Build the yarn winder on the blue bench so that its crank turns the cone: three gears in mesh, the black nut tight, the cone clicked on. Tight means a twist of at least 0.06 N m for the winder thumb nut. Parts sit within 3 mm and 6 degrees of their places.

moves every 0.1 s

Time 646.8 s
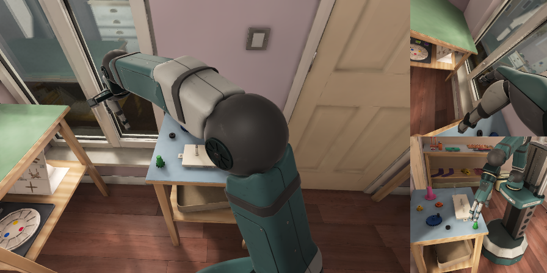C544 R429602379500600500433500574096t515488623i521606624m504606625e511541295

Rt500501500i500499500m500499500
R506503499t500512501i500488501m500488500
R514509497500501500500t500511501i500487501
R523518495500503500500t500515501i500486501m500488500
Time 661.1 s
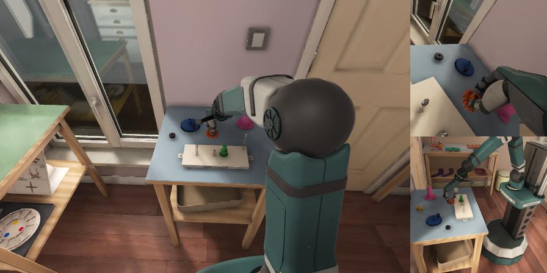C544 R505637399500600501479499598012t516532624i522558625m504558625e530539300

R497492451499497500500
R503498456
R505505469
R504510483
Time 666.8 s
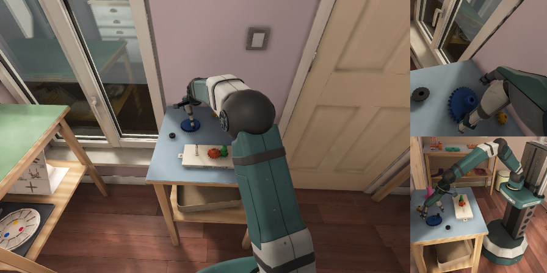C544 R481642431500600501470499595096t515488623i521604625m504607625e518558326

hold
hold
R501508500
R501516500
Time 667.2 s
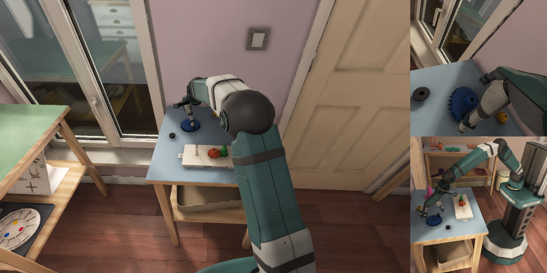C544 R481643431500600500470500595096t515488623i521604625m504607625e518559326

R500522500
R500523500
R500519500
R500513500
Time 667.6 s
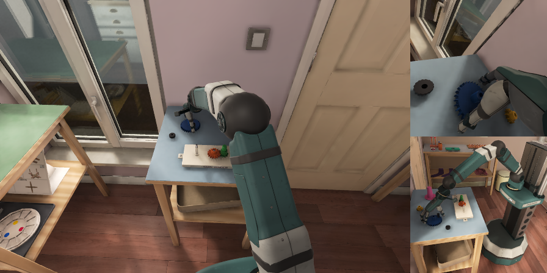C544 R481652431500600500470500595096t515488623i521604625m504607625e518562328

R500507499
hold
hold
hold
Rt500510501i500495500m500495500
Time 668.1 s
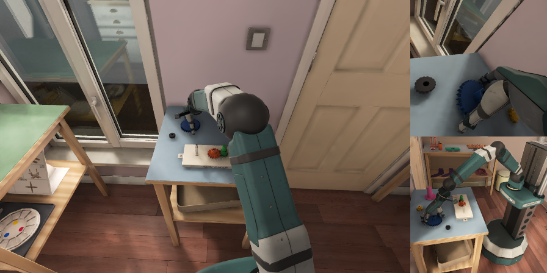C544 R481654431500600500470500595096t515488623i521604625m504607625e517562329

hold
Ri500499500m500495500
Rt500501501i500504499m500495500
Rm500495500
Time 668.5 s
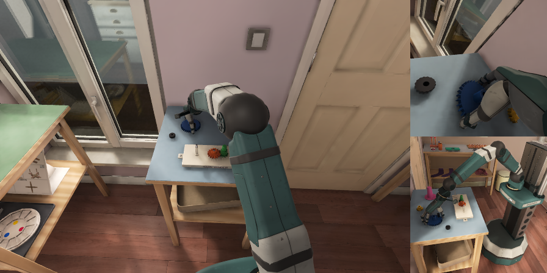C544 R481654431500600500470500595093t515493624i521602626m504600625e517562329

Rm500495500
Rt500502500m500499500
Rt500513502i500494502m500497501
Rt500523502i500487503m500494500
Rt500530502i500482504m500490501
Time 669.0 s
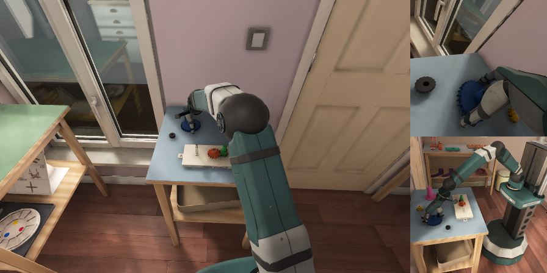C544 R481654431500600500470500595089t516497625i521601626m504600625e517562329

Rt500527501m500488500
Rm501487500
R501499500i498487502
R501492499t501526500
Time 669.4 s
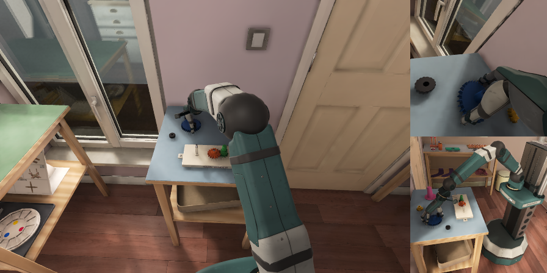C544 R481654430500600500470500595084t515499625i523597627m503599625e517562329

R501484495i497488502
R503476483
R506472471
R508471463500499500500
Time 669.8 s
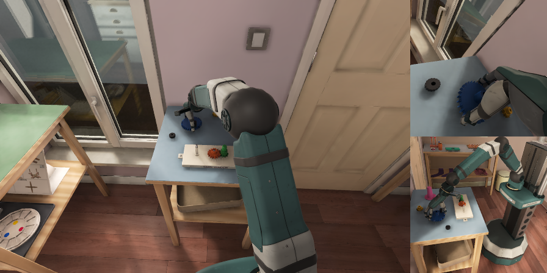C544 R483645424500600500470500595084t515498625i523596627m503598625e519554321

R508473459
R508476456499499500500
R509477455499499500500
R509480454499498499500
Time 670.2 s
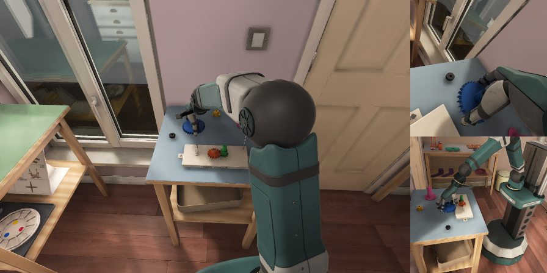C544 R486635406500600501468499595084t516498625i523596627m503598625e524542305

R509483453
R508490455499499500500i496490501m503488500
R507496460499499500500
R505505473
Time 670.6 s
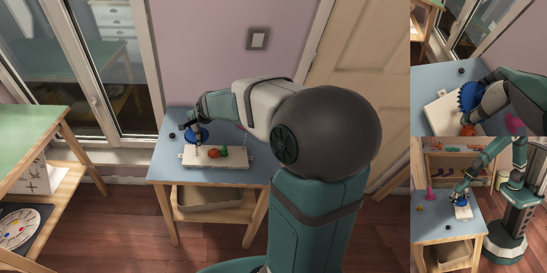C544 R490630387500600501466499594084t516498625i522596627m503598625e529535288

R503511486
R500510495
hold
hold
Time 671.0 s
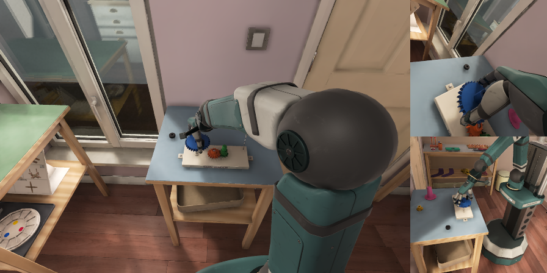C544 R490634383500600500466500594084t516498625i522596627m503598625e530535287

hold
hold
R499501500500499500500
R497503500
R497504500500499500500
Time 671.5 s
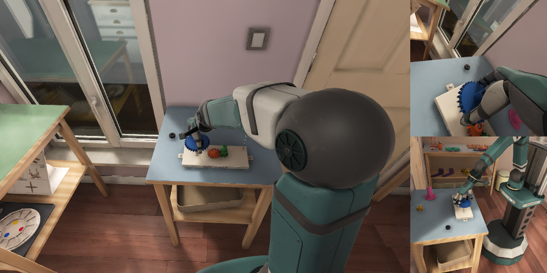C544 R490634383500600500465500594084t516498625i522596627m503598625e529535287

R498504500
R500505500
R500505500t500527500i496491501m504488500
R500505499
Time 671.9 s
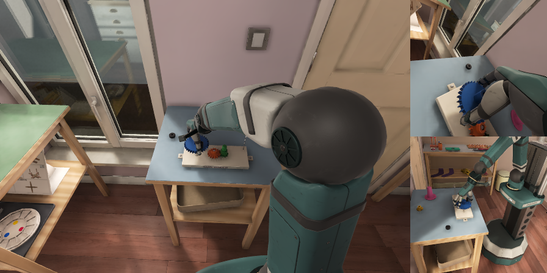C544 R489636383500600500465500594084t515498625i522596627m503598625e529535288

R500505499
R501505500
R501505500
R500505500
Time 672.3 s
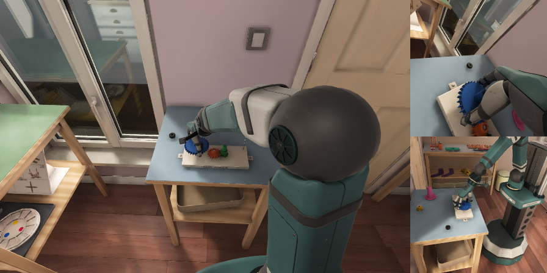C544 R489639383500600500465500594084t515498625i522596627m503598625e528536290

R500505500
R501506500
R501505500i495491501m504488500
R500505500
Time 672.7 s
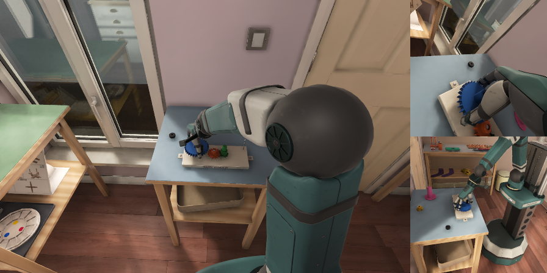C544 R489641383500600500465500594084t515498625i522596627m503598626e528536291

R500506500
R501506500
R501505500
R501505500
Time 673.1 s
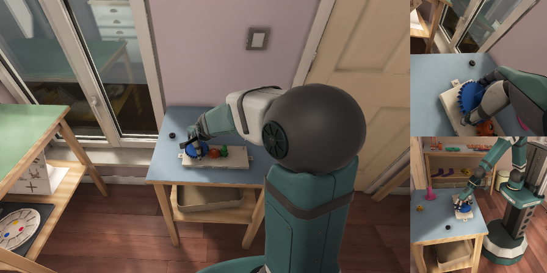C544 R489644383500600500465500594084t515498625i522596627m503598626e527537292

R500505500
R500505500500501501500
R501505500t501527501i494492501m505487500
R501505500500500500500
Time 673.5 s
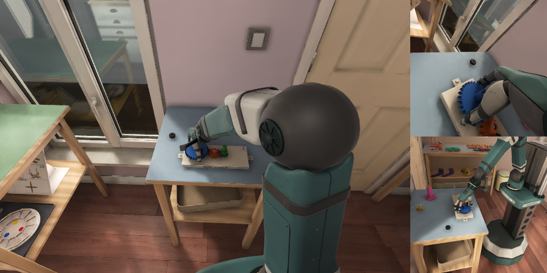C544 R489646383499600500466500594084t515498625i522596627m503598626e527537294

R500505500
R500506500
R501506500
R501504500
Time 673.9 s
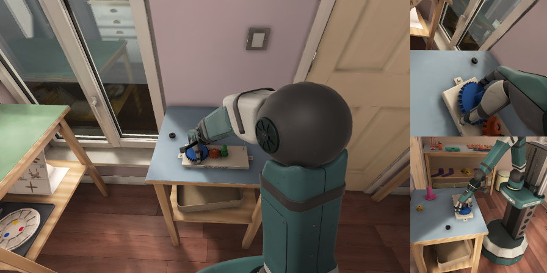C544 R489649383500600500465500594084t517498625i518596627m508597626e526538295

Rt498527500i499493501m500489500
R501501500
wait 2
R500500500
hold
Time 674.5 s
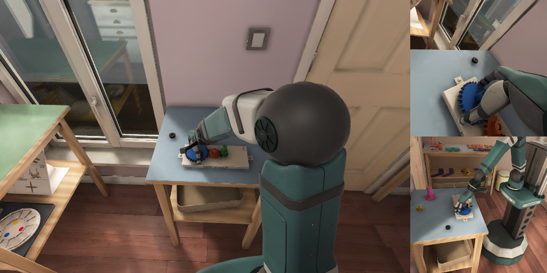C544 R489649383499600500465500594084t517498625i518596627m508598626e526538296

Rt497527500i500493501m499489500
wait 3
Ri501493501m498489500
hold
Rt498522501i501494501m498491500
Rt499508501i500498501m500497500
R502500501t500499500i500501500m500501500
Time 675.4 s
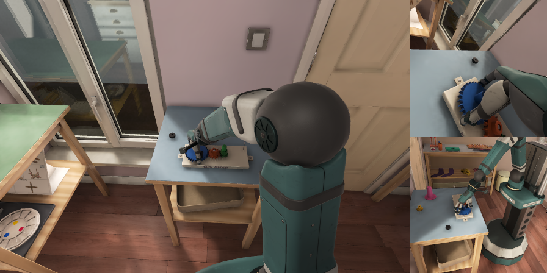C544 R489649383499600500465500594085t516497625i518596627m507598626e526538296

Rt500497500i500502499m500503500
Rt499496500m500505501
Rt498493499i501505499m499508500
R501498499t497493498i502508498m498506500
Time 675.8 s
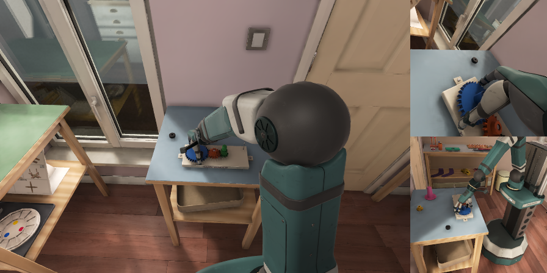C544 R489649383500600500466500594095t516491624i519598627m507605626e526538296

R501492499t498494498i503511497m497503499
R500484500t499498499
R500474501i501503499
R500468500
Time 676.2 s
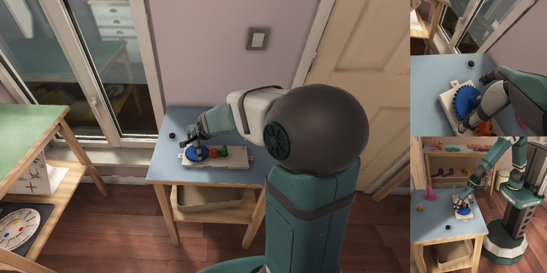C544 R489641383500600500466500594096t515488623i521606624m505606625e528536292

R500470500
R500478500500499500500
R500488500
hold
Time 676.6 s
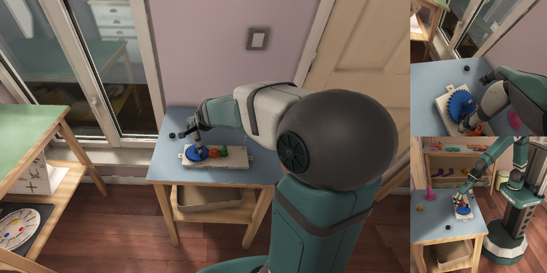C544 R489633383500600500465500594096t515488623i521606624m504606625e530535286

R500500500500500500500
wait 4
Ri498500500m499488501
Ri496500500m500457488
Ri495500500m501441464
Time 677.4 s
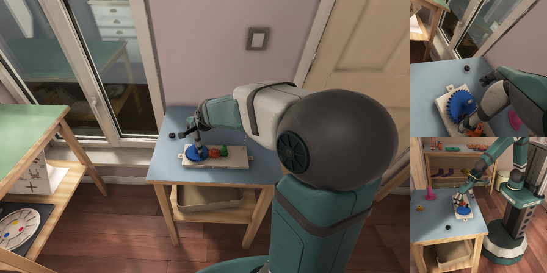C544 R489633383500600500465500594096t515488623i520605624m504600626e530535286

Ri496500499m502454454
Rm502477463
Rm501494483
Rm500498493
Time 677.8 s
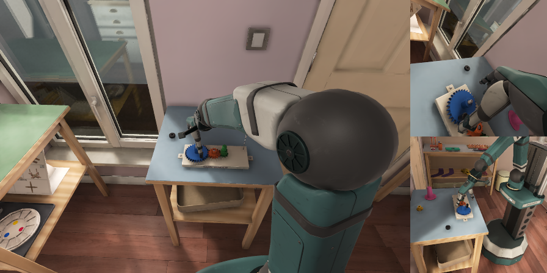C544 R489633383500600500465500594070t515488622i516602625m506544579e530535286

Rm500500495
hold
R499499501t500511502i499495500
R495495506500499500500t500519502i499489500
